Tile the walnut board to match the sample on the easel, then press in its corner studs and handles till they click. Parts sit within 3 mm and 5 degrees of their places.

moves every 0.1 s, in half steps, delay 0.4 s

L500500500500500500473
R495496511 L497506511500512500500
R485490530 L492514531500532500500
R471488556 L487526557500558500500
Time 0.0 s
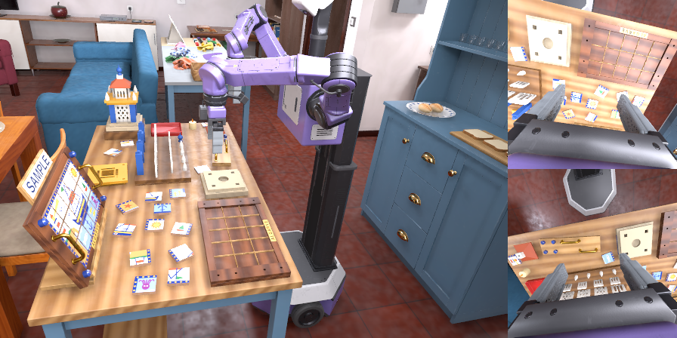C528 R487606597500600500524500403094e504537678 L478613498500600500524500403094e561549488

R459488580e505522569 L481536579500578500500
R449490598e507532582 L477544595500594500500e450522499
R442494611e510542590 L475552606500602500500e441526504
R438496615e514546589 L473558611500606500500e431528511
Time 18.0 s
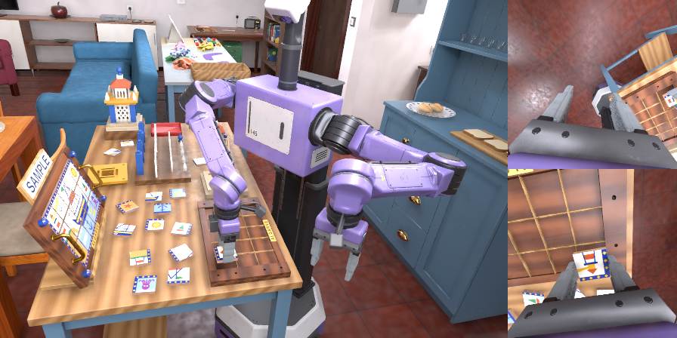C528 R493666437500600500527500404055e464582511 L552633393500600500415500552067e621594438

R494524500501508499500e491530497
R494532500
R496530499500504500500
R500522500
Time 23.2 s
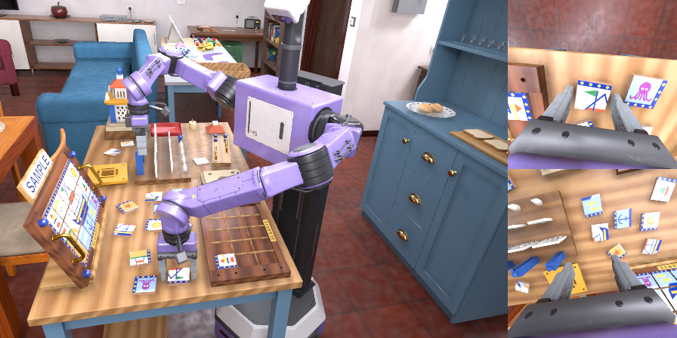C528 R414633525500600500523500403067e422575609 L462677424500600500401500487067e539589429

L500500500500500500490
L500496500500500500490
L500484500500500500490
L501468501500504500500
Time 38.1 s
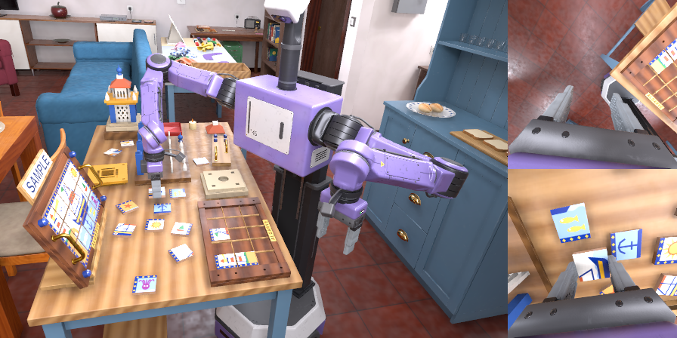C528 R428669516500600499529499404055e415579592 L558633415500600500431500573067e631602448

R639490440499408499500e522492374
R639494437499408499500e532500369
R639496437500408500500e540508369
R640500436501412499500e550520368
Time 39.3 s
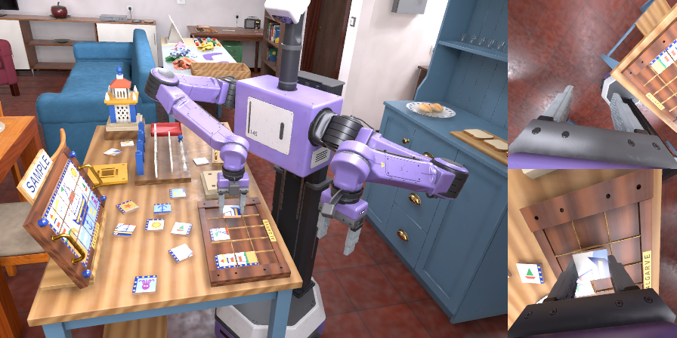C528 R495666486499600500598501519055e431578533 L558633414500600500431500573067e630603448

R500500500
hold
R499502501
R499512501
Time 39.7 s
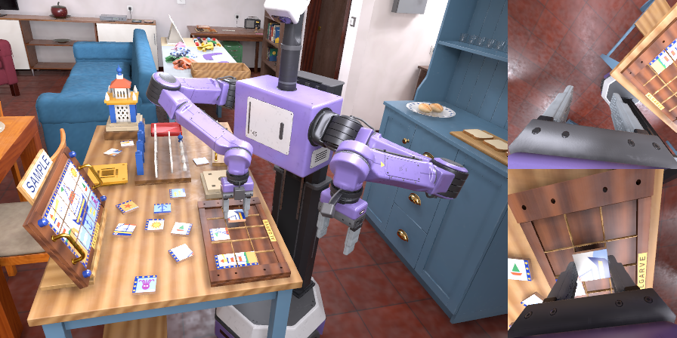C528 R497668485500600500597500523055e434581530 L558633414500600500431500573067e630603448

R499522501
R499530501
R500532500
R500522500
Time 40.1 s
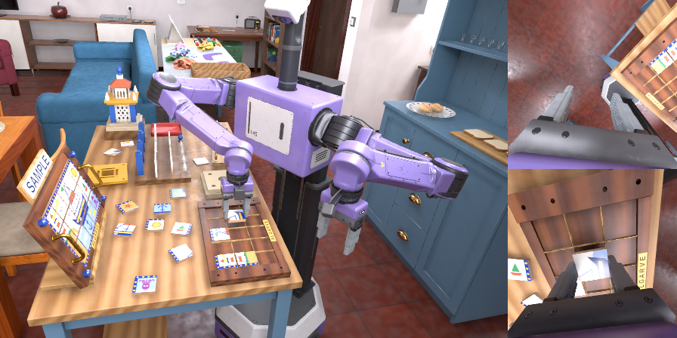C528 R497668485500600500597500523055e434581530 L558633414500600500431500573067e630603448

R500510500
hold
hold
R500500500500500500512
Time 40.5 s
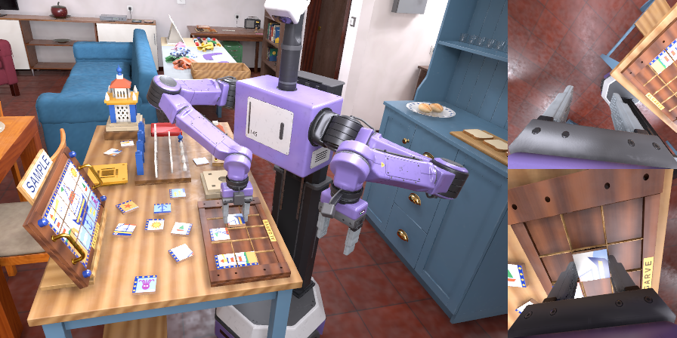C528 R497673485500600500597500523055e434583529 L558633414500600500431500573067e630603448

hold
hold
hold
hold
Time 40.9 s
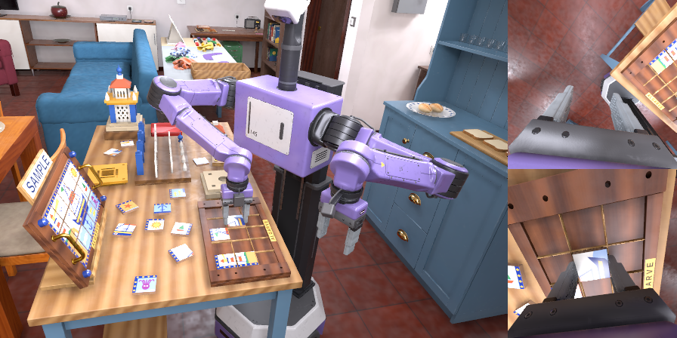C528 R497674485500600500597500523056e434584528 L558633414500600500431500573067e630603448

hold
R500484500e496496504
R494470500e492488511
R466466498500502500500e479484527
R431472494e464488546
R392482490500504500500e449498564
R367488488500504500500e445502577
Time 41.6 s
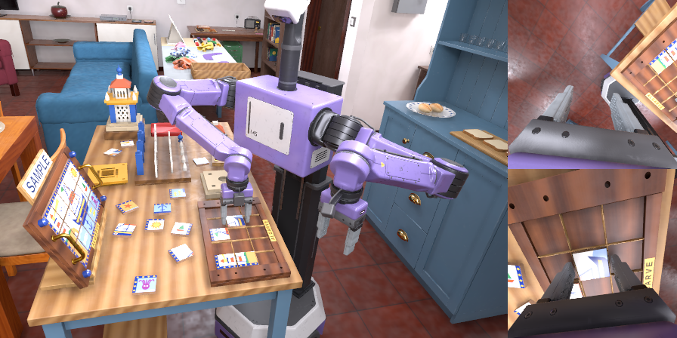C528 R497673485500600500597500523067e434583529 L558633414500600500431500573067e630603448

R353496488500506500500e449510579
R350498488e457516573
R351500487501506501500e464518566
R354504487e471518558
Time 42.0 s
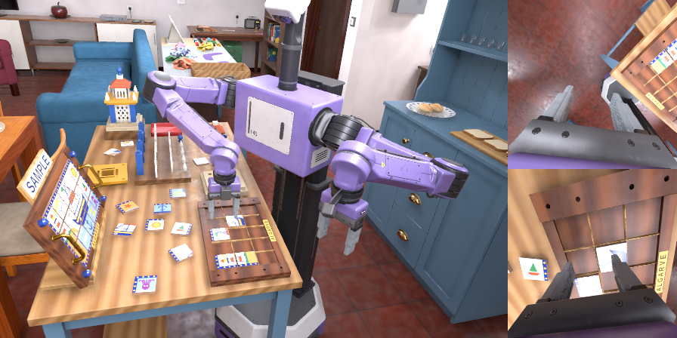C528 R484668483500600500598500521067e428581535 L558633414500600500431500573067e631602448

R361508488499506501500e479518544
R374512489499506501500e484520537
R399516492
R425518494
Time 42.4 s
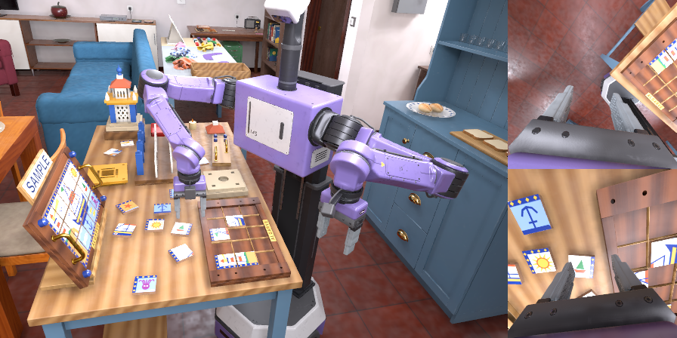C528 R461667481501600500598499519067e420584549 L558633414500600500431500573067e631603448

R457514495
R480508497500502500500
hold
hold
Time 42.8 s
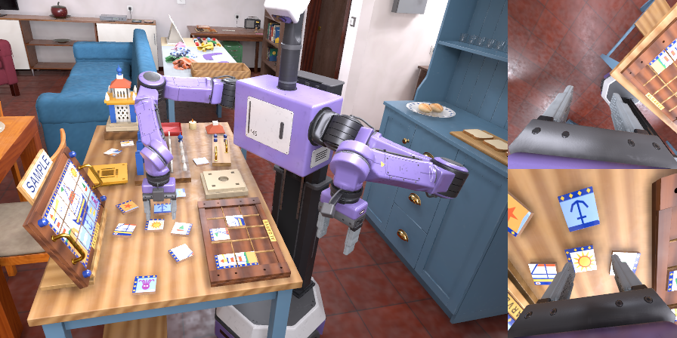C528 R437670479500600500599500515067e417587556 L558633414500600500431500573067e631602448

hold
R500510500
R500520500501502501500
R501530501
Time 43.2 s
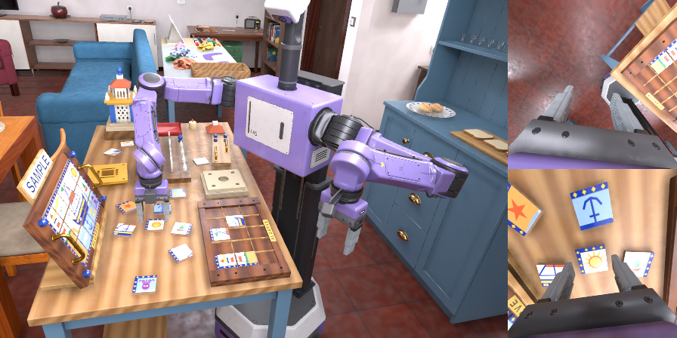C528 R433671479501600500599500515067e416589556 L558633414500600500431500573067e631602448

R500530500
R500522500
R500510500
hold
hold
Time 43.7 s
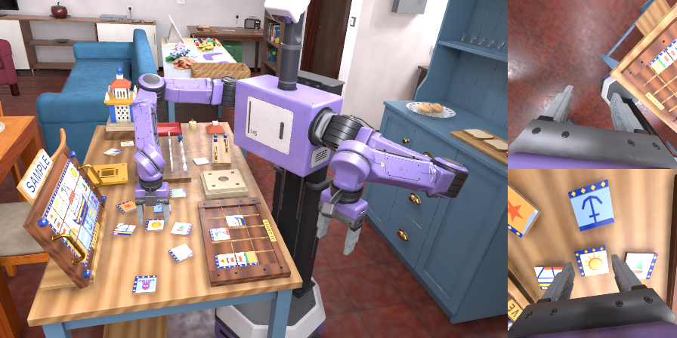C528 R433674479500600500599500514067e417590555 L558633414500600500431500573067e631602448

hold
R500498500499500501460
R500500500499500501460
R500500500500500500460
R500500500500500500490
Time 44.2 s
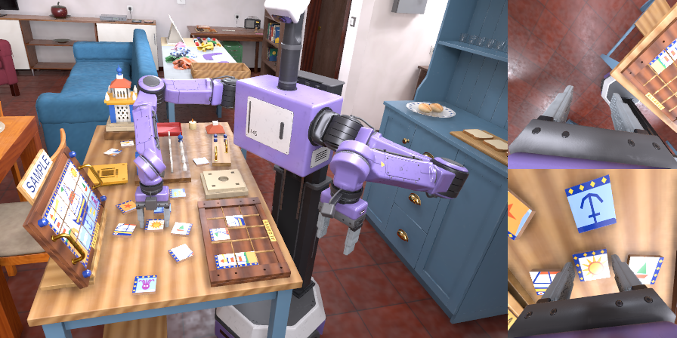C528 R433677479500600500599500514067e417591555 L558633414500600500431500573067e631602448

R500492500500500500490
R500476500500500500490e499492507
R511460505e497486511
R531446514500498500500
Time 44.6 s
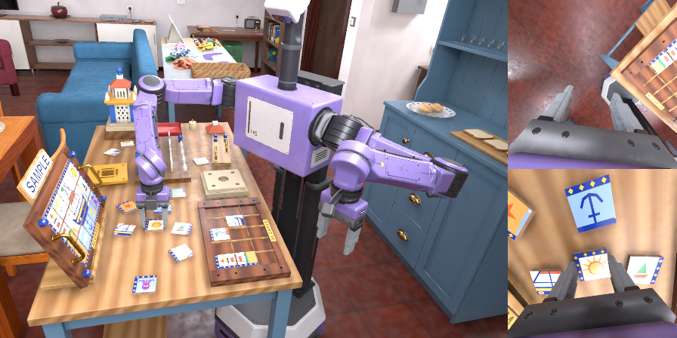C528 R433677479499600500599501514055e417591555 L558633414500600500431500573067e631602448

R561446523500496500500
R591454535500494500500
R614466544501494499500e504468501
R624478548501492499500e507474493
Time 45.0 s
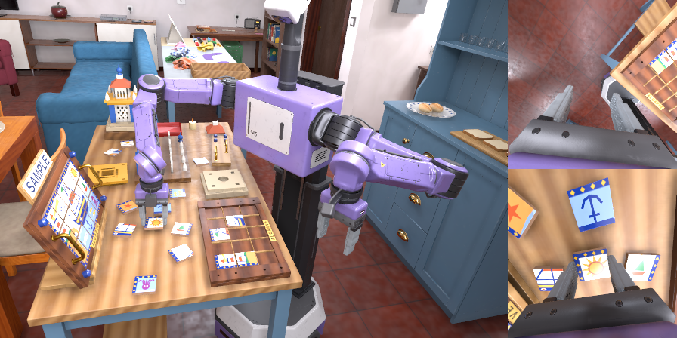C528 R433674479500600500599500514055e417590556 L558633414500600500431500573067e630603448

R628488549501492499500e511480480
R628496549501492499500e516482466
R621504545501494499500e519488457
R605510538500494500500e519490457
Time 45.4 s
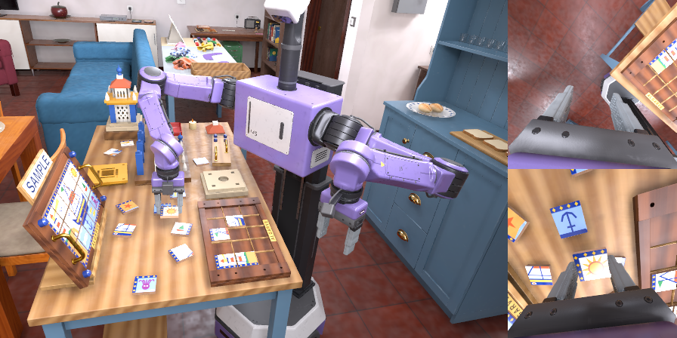C528 R447665484499600499599501516055e417583558 L558633414500600500431500573067e630602448

R575518529e515500464
R540522516
R516518507
hold
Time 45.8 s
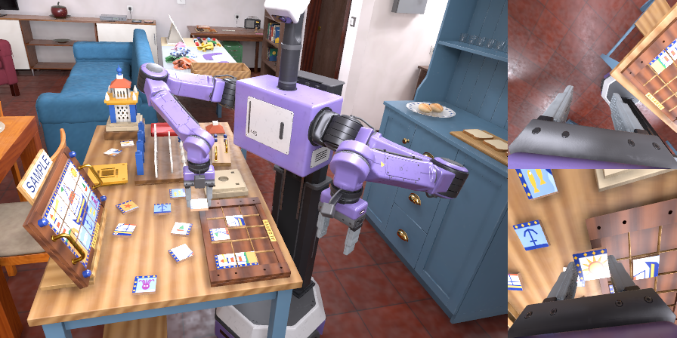C528 R469664492499600500598501521055e419579553 L558633414500600500431500573067e630602448

R500504500
hold
hold
hold
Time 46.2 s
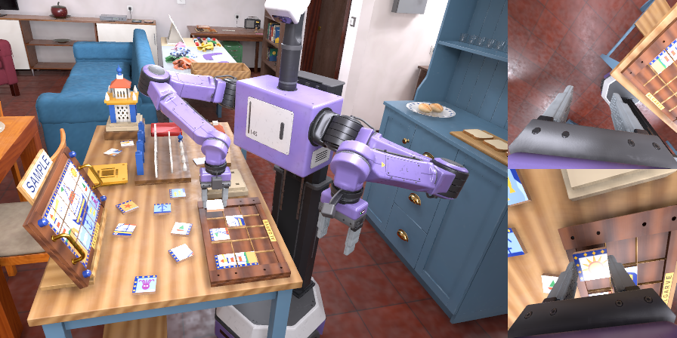C528 R479667496499600500597501523055e421580548 L558633414500600500431500573067e630603448

R499512499
R499524499500500497500
R499532499
R500532500
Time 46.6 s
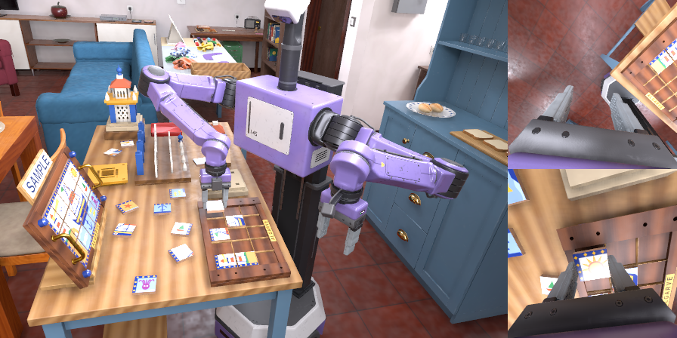C528 R479668496499600500597501523055e421580548 L558633414500600500431500573067e630603448

R500522500
hold
hold
hold
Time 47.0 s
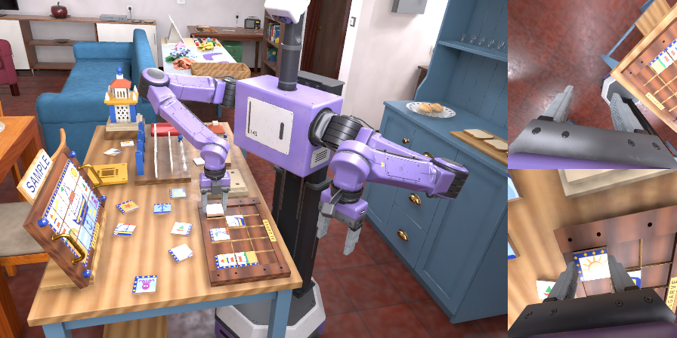C528 R479672496500600500597500523055e421582547 L558633414500600500431500573067e630603448

R500502500500500500512
hold
hold
hold
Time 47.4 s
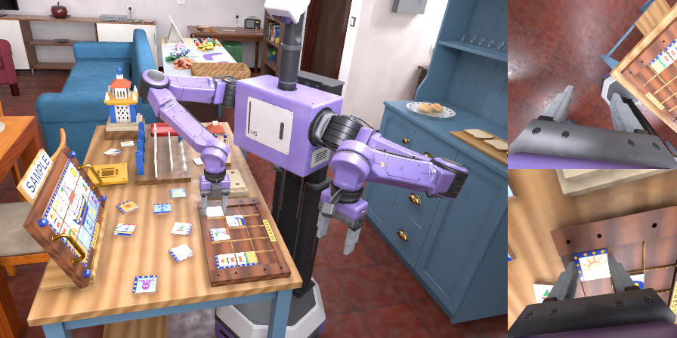C528 R479674496500600500597500522055e421584546 L558633414500600500431500573067e630603448

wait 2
R500486500
R494472500e496490513
R470464502e486490534
R439470508
R404480513
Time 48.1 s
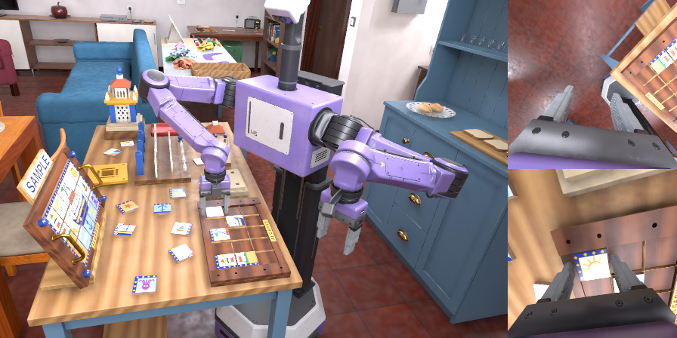C528 R479674496500600500597500522067e421584546 L558633414500600500431500573067e630603448

R381490516
R370498516e473514597
R370502516e479522591
R379506516
